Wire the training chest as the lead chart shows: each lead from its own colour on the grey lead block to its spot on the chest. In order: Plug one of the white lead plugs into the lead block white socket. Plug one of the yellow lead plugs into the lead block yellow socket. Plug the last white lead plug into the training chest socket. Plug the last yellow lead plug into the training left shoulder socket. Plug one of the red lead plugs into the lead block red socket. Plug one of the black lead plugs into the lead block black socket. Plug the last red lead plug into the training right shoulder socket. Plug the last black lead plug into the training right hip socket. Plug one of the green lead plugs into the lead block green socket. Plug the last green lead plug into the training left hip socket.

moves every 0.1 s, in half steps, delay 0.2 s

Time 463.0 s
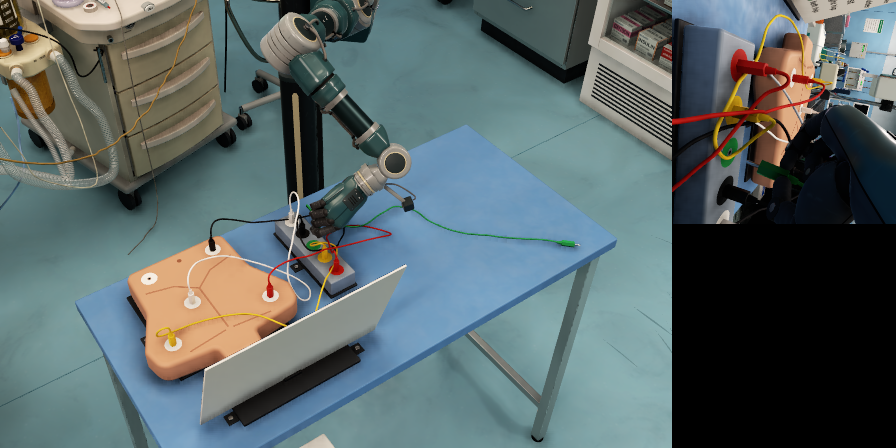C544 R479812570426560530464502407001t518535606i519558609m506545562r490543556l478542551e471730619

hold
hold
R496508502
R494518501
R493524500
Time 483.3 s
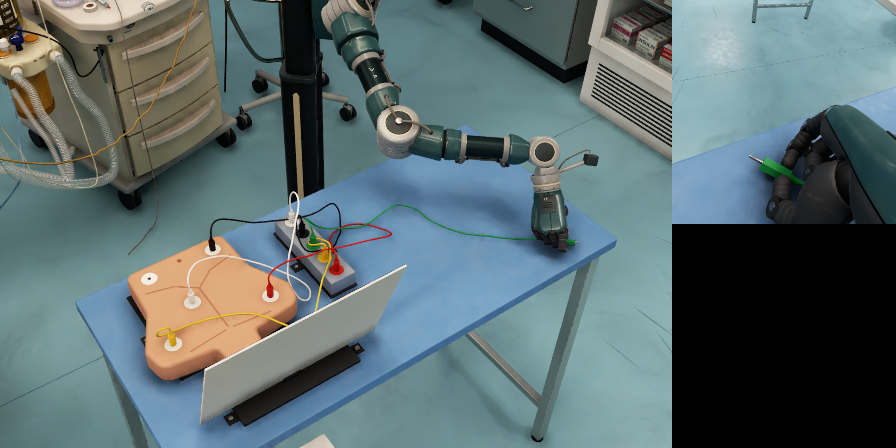C544 R621838577535594497477506403000t518536606i519558607m507545563r490541557l478541551e528788620

R499400502r500502499
R499400502m500500501l500500501
R498400503
R498406503499500502500
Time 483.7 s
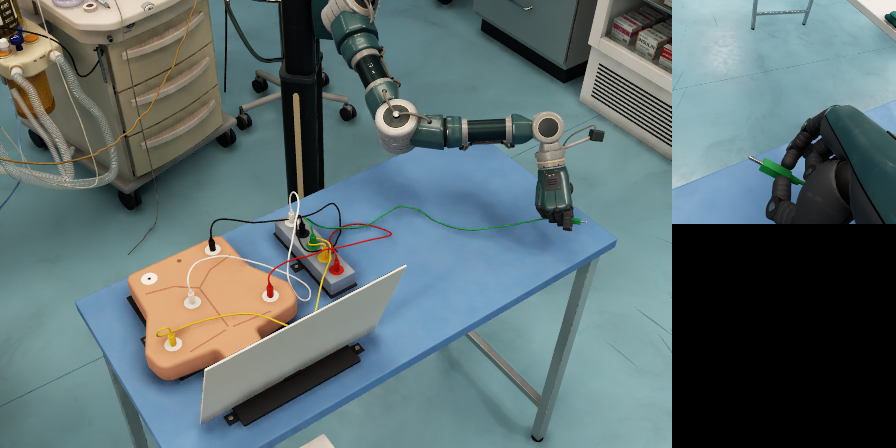C544 R621820577535594497477506403001t518536606i518558607m507546561r490542555l478543550e528782617

R498426503
R499452502
R499478502
hold
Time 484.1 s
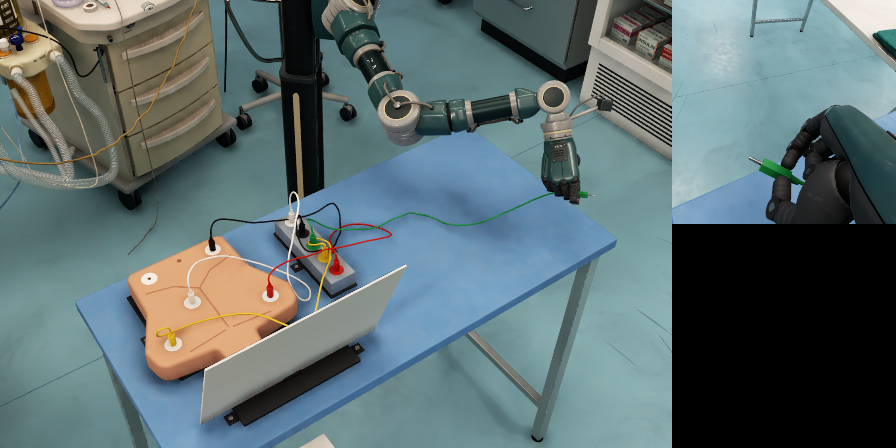C544 R621802577534594497477505403001t518535606i518558607m507546562r490544555l477543551e530776616

hold
R498498503498500499500
hold
B500500499
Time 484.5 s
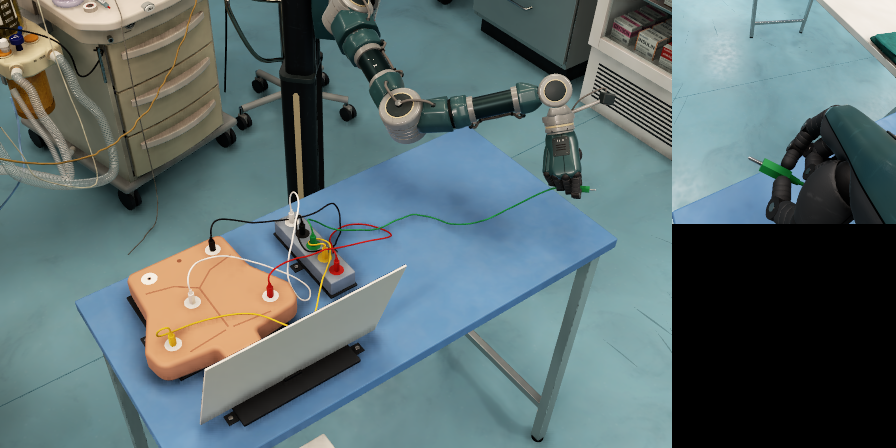C544 R621800577534594497477505403001t518535606i518558607m507546562r490544555l477543551e531775616

B498501492
B495503478
B491505462
B488508448
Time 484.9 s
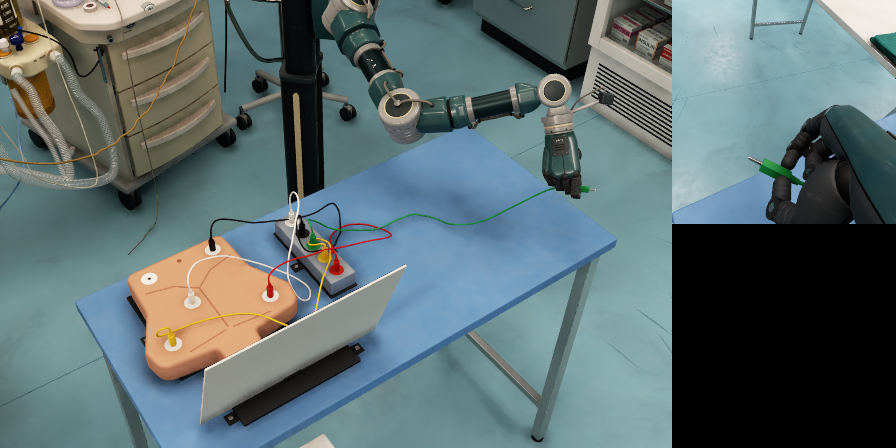C544 R620800576534594496476505403001t518535606i518558607m507546562r490544555l477543551e529775616

B485509437
B484511429
B483511424
B483511423
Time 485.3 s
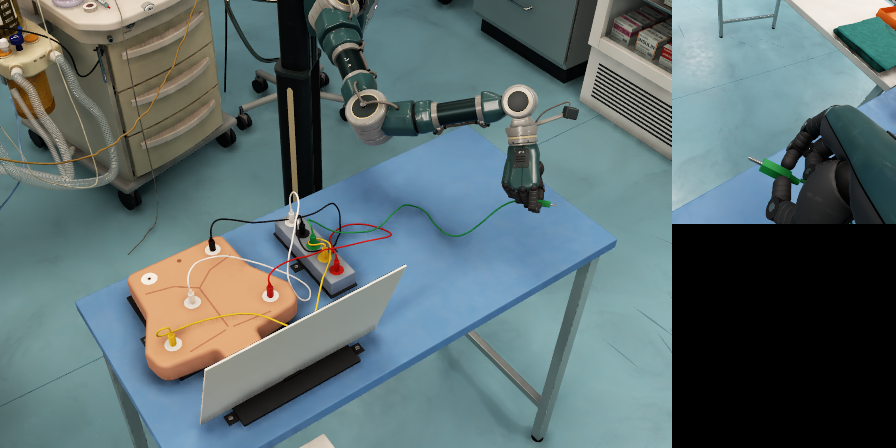C544 R593799564534594491463505407001t518535606i518558607m507546562r490544555l477543551e509775616

B483511425
B484510429
B486509437
B488508448
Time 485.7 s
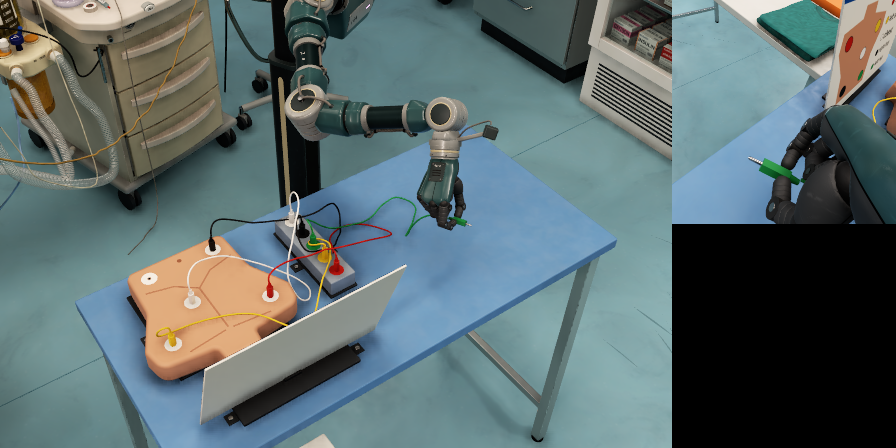C544 R547799553531594484444505417001t518535606i518558607m507546562r490544555l477543551e476775622

R500500503 B491506461
B494503476
B498501490
hold
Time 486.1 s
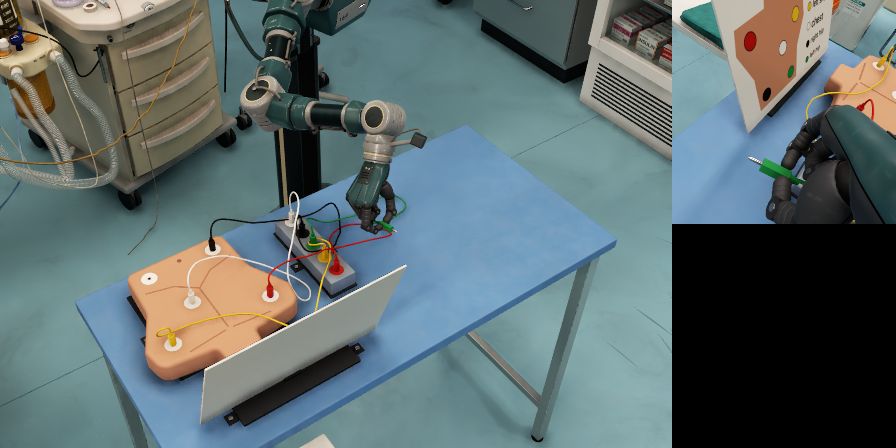C544 R513799551528594480432505427001t518535606i518558607m507546562r490544555l477543551e454775630

Rt500508496i502490493m500499500r500499501l501499500
hold
hold
hold
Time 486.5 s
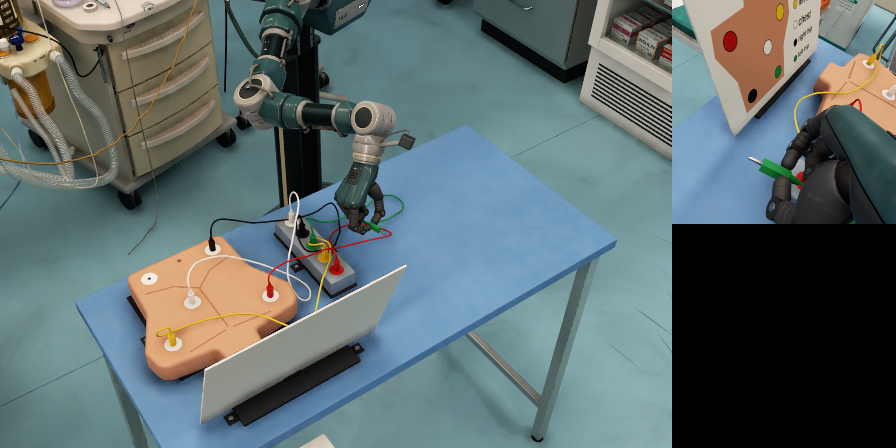C544 R510800551528594479431505428001t518535606i518558607m507546562r490544555l478542551e452775631

hold
hold
hold
R501498516505510504500e512492497
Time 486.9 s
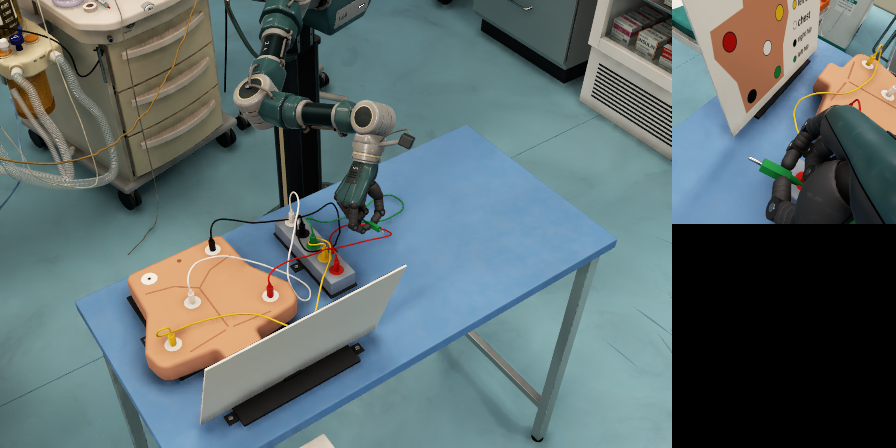C544 R510800551528594479430505428001t518535606i519557607m507545562r490543556l478542551e452775631

R503498530508524509500e525482493
R507496545513536512500e539476491
R508496553518544513500t500509496i502489493e553472489
R508496553519544511500t501512494i503487491e553474492
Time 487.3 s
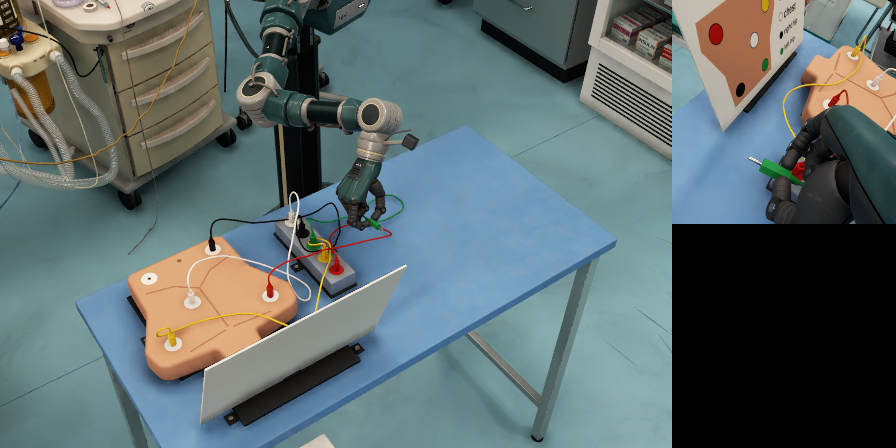C544 R510800555522595480423505437001t518535606i519557607m507545562r490543556l478542551e454773631

R509498549518538509500t501514493i504485490e548470493
R508498543517534507500t501516491i504483488e535446493
R505498541517534507500t501515492i504485489e526420495
R502496541518536506500t501517490i504483487
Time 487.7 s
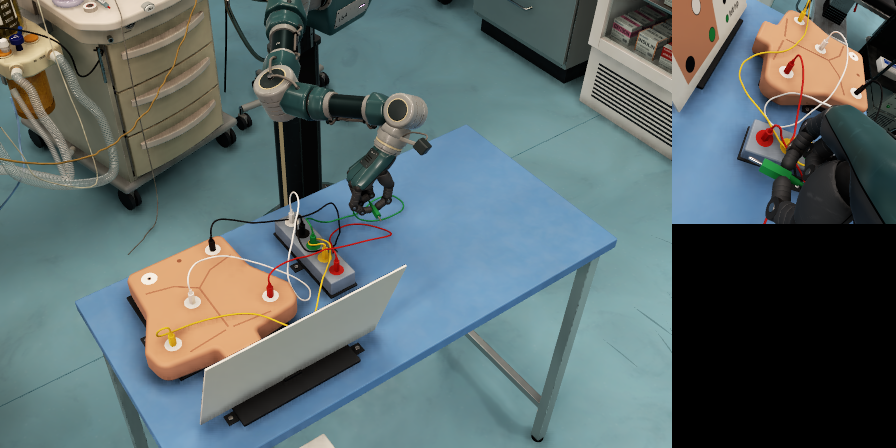C544 R511800565511599488408505462001t518535606i519557607m507545562r490543556l478542551e463767629

R502496544519538504500t502520488i505481485
R505500551522542504500e544418508
R504498555524548501500e546416512
R502496558526550499500i505480484e543438512
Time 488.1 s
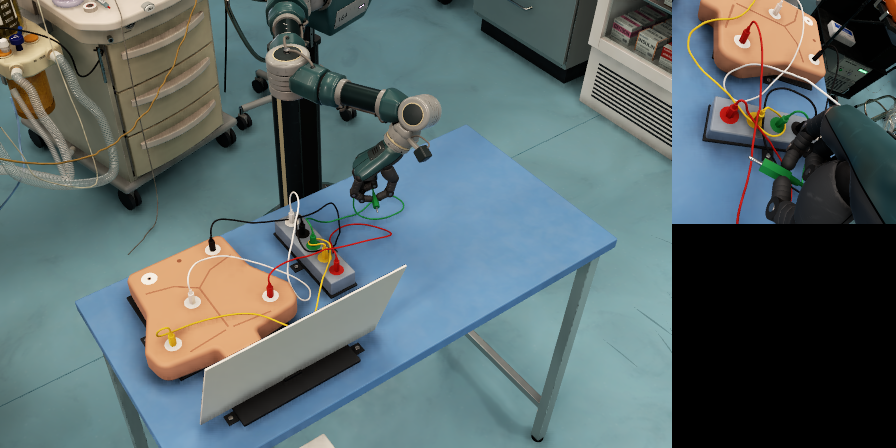C544 R512800573505600498401505488001t518535606i519557607m507545562r490543556l478542551e469753628

R503498560527550497500e538458513
R504498558526550495500e529468511
R504498558525550493500e516476509
R503500560524548491500e496488502
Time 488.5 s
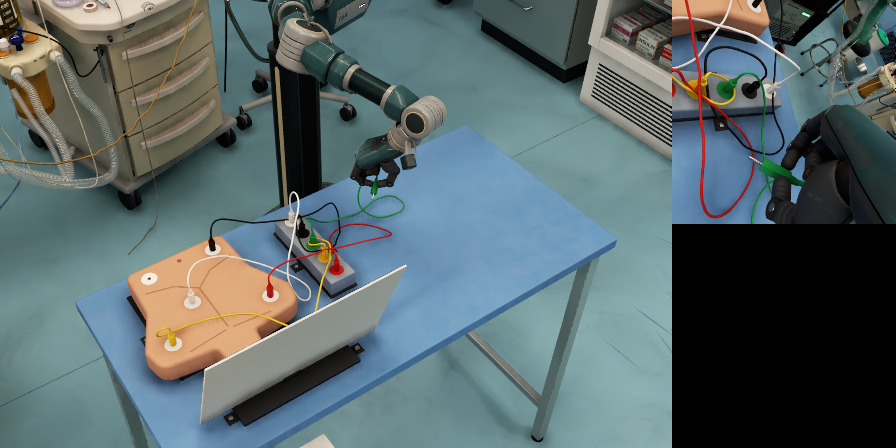C544 R513799585508599512403505524001t518535606i519557607m507545562r490543556l478542551e476739630

R504500562526548489500e475500497
R504502562525550486500
R503502557521546485500
R501502546515536486500e443524490
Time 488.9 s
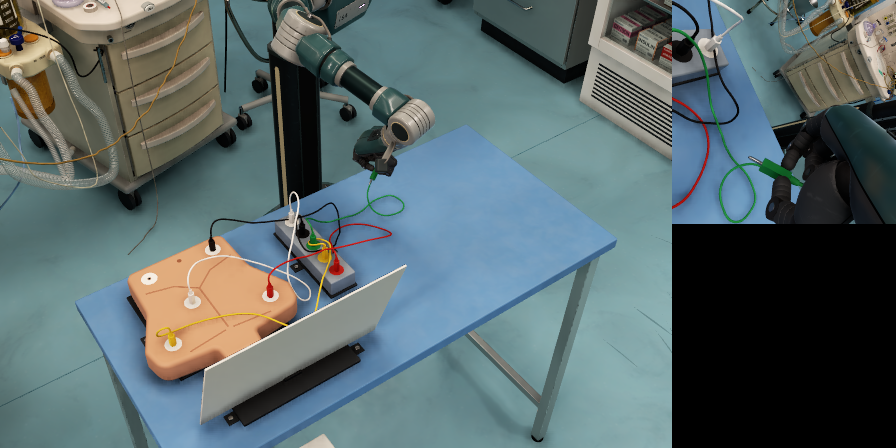C544 R515798596521595523418504557001t518535606i519557607m507545562r490543556l478542551e475734631

R502500531512522491500
R501502518506510495500
Rt501515492i504484488r500501499l500501499
Rt500511495i503487491m500501499r500501498
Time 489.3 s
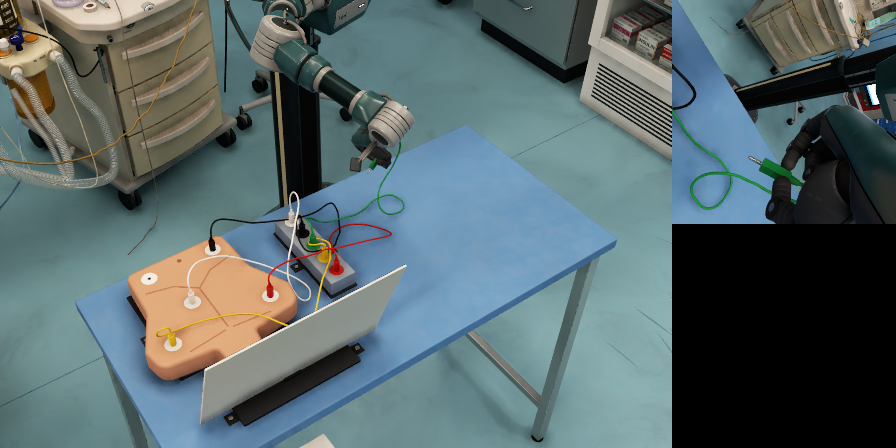C544 R516798604533591525433503575001t518535606i519557607m507545562r490543556l478542551e463737630

Rt499507497i502490493
Rr499500500
R499498502t500508497m500500501
R498498503
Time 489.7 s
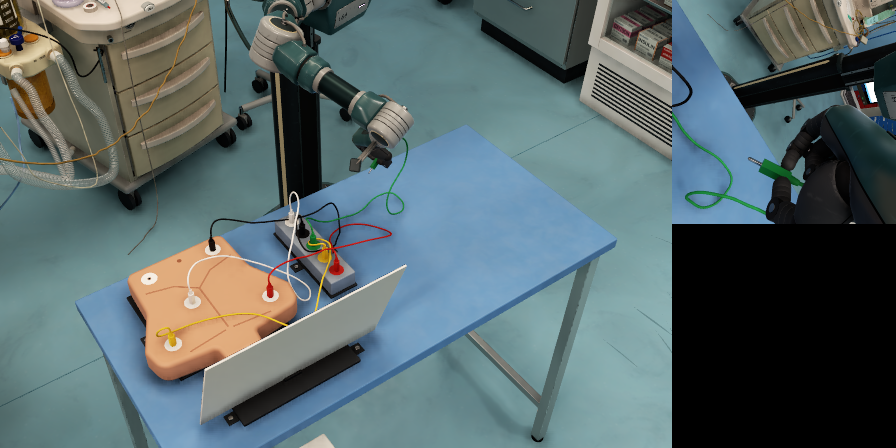C544 R516799604534590526434504575001t518535606i519557607m507546561r490544554l478543550e463737630

hold
hold
hold
hold
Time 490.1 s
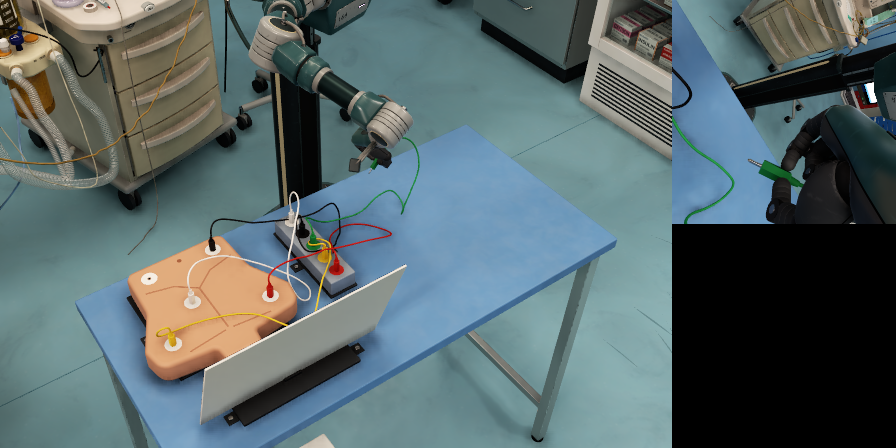C544 R516799604534590526434504575002t517534607i519557606m507546562r489543555l478543550e462737630

hold
hold
hold
hold
